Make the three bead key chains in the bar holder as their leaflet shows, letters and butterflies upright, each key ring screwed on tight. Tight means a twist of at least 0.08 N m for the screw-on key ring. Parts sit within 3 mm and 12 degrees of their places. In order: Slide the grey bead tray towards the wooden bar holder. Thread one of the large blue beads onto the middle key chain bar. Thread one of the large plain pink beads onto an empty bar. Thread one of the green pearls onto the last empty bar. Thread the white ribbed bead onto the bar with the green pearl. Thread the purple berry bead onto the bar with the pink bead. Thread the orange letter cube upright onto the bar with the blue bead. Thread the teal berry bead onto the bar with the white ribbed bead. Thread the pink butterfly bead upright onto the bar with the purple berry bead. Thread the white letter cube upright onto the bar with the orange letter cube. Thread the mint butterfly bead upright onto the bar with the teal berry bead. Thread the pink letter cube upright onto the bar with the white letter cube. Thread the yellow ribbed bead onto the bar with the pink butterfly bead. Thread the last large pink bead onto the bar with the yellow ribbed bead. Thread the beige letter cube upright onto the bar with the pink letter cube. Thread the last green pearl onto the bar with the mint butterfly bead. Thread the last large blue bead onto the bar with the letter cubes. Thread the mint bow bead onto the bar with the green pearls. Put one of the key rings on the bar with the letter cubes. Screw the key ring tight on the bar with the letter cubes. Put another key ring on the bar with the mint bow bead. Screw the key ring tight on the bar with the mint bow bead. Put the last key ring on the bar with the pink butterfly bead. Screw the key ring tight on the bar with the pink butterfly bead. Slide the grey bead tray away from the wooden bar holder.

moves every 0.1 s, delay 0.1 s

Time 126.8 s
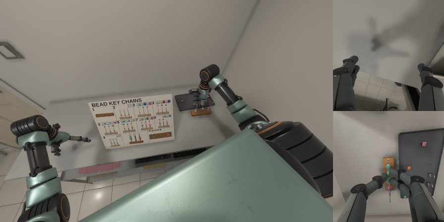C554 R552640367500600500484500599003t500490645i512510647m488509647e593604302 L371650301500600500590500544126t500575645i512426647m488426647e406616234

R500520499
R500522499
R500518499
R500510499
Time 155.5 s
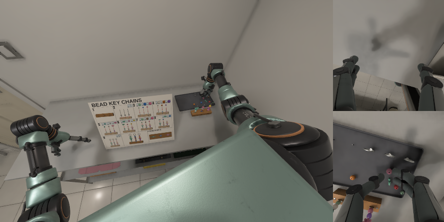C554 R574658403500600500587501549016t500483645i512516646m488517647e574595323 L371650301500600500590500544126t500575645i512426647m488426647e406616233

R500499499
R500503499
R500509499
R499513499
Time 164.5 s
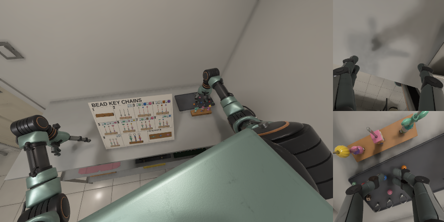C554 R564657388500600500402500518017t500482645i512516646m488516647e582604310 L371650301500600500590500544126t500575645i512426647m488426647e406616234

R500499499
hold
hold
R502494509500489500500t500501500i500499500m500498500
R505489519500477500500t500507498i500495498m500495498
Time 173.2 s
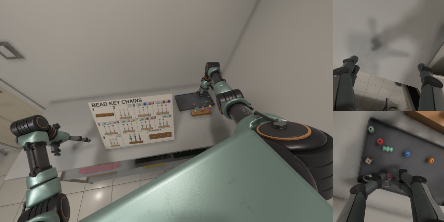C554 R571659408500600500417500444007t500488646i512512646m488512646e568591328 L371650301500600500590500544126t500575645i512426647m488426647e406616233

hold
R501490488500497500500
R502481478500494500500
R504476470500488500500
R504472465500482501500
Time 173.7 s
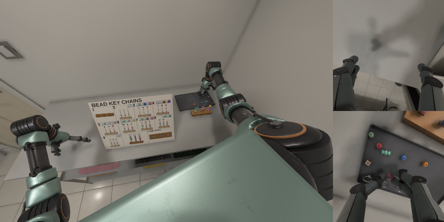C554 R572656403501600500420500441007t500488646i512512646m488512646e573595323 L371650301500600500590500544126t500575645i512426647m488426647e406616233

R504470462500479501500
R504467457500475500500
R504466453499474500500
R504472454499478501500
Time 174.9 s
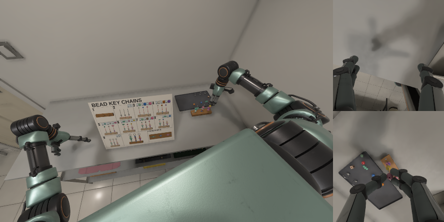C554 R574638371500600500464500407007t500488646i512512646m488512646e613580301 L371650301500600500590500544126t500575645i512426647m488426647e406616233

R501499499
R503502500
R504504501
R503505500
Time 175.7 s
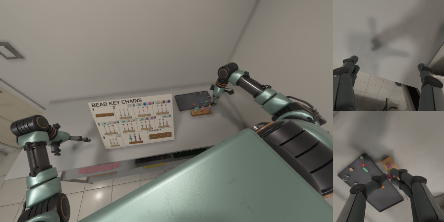C554 R575640371500600500464500407007t500488646i512512646m488512646e613581301 L371650301500600500590500544126t500575645i512426647m488426647e406616234

R501506499
R501513499
R500510499
hold
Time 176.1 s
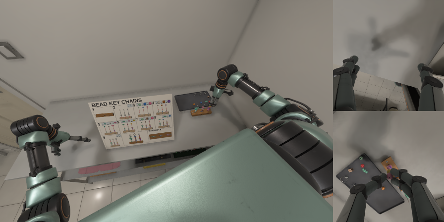C554 R576643371500600500464500407007t500488646i512512646m488512646e612584300 L371650301500600500590500544126t500575645i512426647m488426647e406616234

hold
hold
Rt500501500m500499500
Rt500501500i500499500m500499500
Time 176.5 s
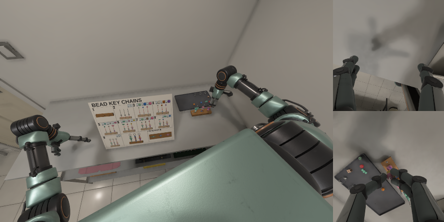C554 R576644371500600500464500407007t500488646i512512646m488512646e611585300 L371650301500600500590500544126t500575645i512426647m488426647e406616234

Rt500498500i500502500m500502500
Rt500497500i500503500m500503500
hold
Rt500497500
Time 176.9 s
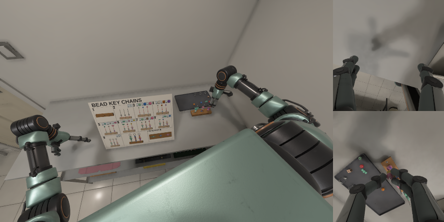C554 R576644371500600500464500407010t500486646i512513647m488514646e611585300 L371650301500600500590500544126t500575645i512426647m488426647e406616234

Rt500499500m500499500
Rm500499500
Rt500500499
hold
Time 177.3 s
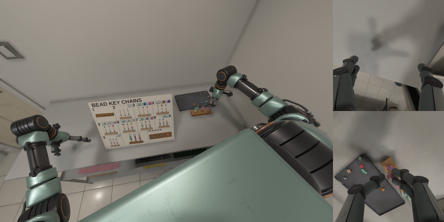C554 R576644371500600500464500407013t500484646i512515647m488515647e611585300 L371650301500600500590500544126t500575645i512426647m488426647e406616234

hold
hold
hold
R500487498
R500477499
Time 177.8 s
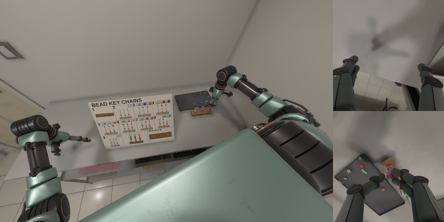C554 R575644371500600500464500407013t500484645i512515647m488514647e611585300 L371650301500600500590500544126t500575645i512426647m488426647e406616234

R503479504500501500500
R506489511500502500500
R511503523500506500500
R516516534500510500500
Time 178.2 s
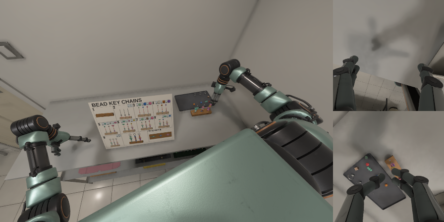C554 R578637376500600500462500408013t500484645i512515647m488514647e612582302 L371650301500600500590500544126t500575645i512426647m488426647e406616234

R517526539500513500500
R517530539501513499500
R516529535501512499500
R514524530501510499500
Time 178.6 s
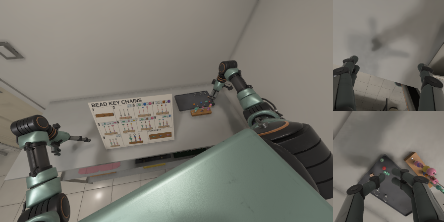C554 R585649392499600500446499416013t500484645i512515647m488514647e595594311 L371650301500600500590500544126t500575645i512426647m488426647e406616233

R510518522501506499500
R507513515501503498500
R504507507
R502501502501500499500
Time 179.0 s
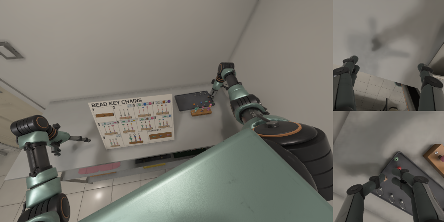C554 R589656401500600500439499421013t500484645i512515647m488514647e583592321 L371650301500600500590500544126t500575645i512426647m488426647e406616233

hold
hold
B499499501
B495492510
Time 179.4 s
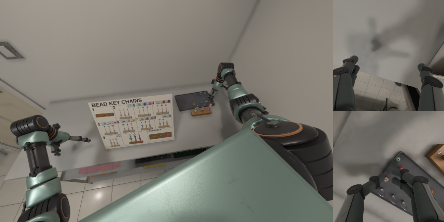C554 R589657402500600500439500421013t500484645i512515647m488514647e582592322 L371650301500600500590500544126t500575645i512426647m488426647e406616233

B489481523
B485474532
B485476529
B492486516
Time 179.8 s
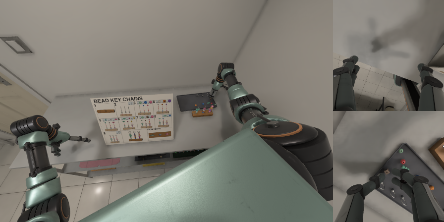C554 R590656401500600500439500421013t500484645i512515647m488514647e582592321 L371650300500600500590500544126t500575645i512426647m488426647e405616235

R498499499
hold
hold
hold
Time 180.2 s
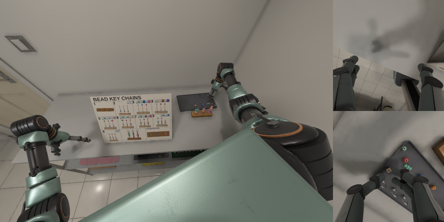C554 R589657402500600500439500421013t500484645i512515647m488514647e582592322 L371651301500600500590500544126t500575645i512426647m488426647e406616233

hold
hold
hold
hold
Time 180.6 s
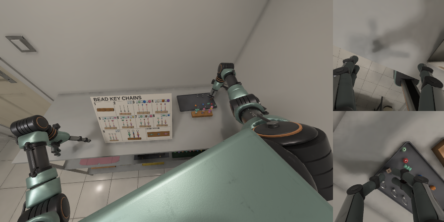C554 R589657402500600500439500421013t500484645i512515647m488514647e581592322 L371650301500600500590500544126t500575645i512426647m488426647e405616233

hold
R498496499
R498494499
R498500499
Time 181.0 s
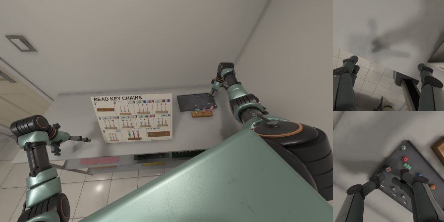C554 R589656402500600500439500421013t500484645i512515647m488514647e582592322 L371650301500600500590500544126t500575645i512426647m488426647e406616233

R499507498
R499506498
hold
hold
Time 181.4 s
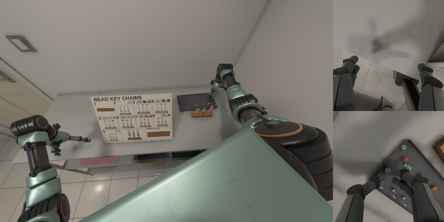C554 R588658402500600500439500421013t500484645i512515647m488514647e581592322 L371650301500600500590500544126t500575645i512426647m488426647e406616233

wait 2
R500505499
R500512499
R499513498
R499510498
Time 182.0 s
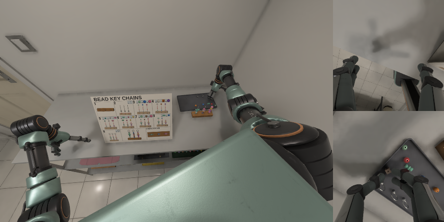C554 R589661402500600500439500421013t500484645i512515647m488514647e580592323 L371650301500600500590500544126t500575645i512426647m488426647e406616233

hold
R500500498
hold
hold
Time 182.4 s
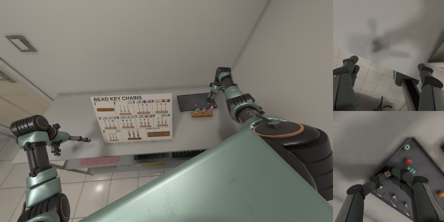C554 R588664401500600500439500421013t500484645i512515647m488514647e579592323 L371650301500600500590500544126t500575645i512426647m488426647e406616233

Rt500504500i500496500m500496500
Ri500495500m500495500
Rt500504500i500495500m500495500
Rt500504500i500495500m500495500
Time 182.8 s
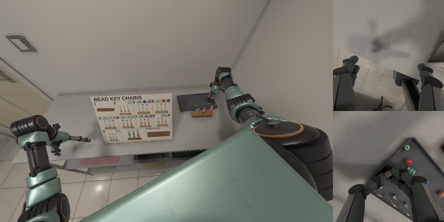C554 R588664401500600500439500421007t500487645i512512647m488511647e579593323 L371650301500600500590500544126t500575645i512426647m488426647e406616233

Rt500499500i500500499m500495500
Rt500499500m500495500
Rt500503499i500496499m500499499
hold
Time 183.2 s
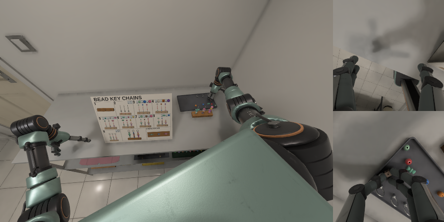C554 R588664401500600500439500421005t500486646i512512646m488506647e579593323 L371650301500600500590500544126t500575645i512426647m488426647e406616233

R500497499
R499489499i500496499
R499482498
R500486498
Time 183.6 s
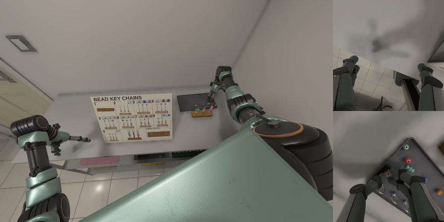C554 R588661402500600500439500421004t500488646i512511647m488506646e579592323 L371650301500600500590500544126t500575645i512426647m488426647e406616233

R500494498
hold
hold
R494491491
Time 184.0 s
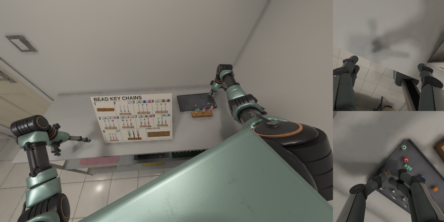C554 R588659402500600500439500421004t500488646i512511647m488507646e581592322 L371650301500600500590500544126t500575645i512426647m488426647e406616233

R487483481500498500500
R481477473500494500500
R477473467500492500500
R474471464499491500500
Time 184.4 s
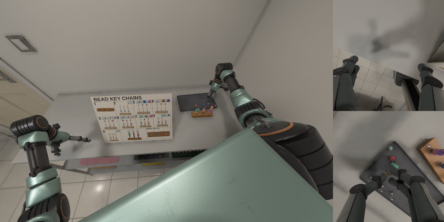C554 R582652393501600501444501417004t500488646i512511647m488507646e588596315 L371650301500600500590500544126t500575645i512426647m488426647e406616233

R472470461499489501500
R471470460499489501500i500495498
R471472460499489501500
R473478463499491501500
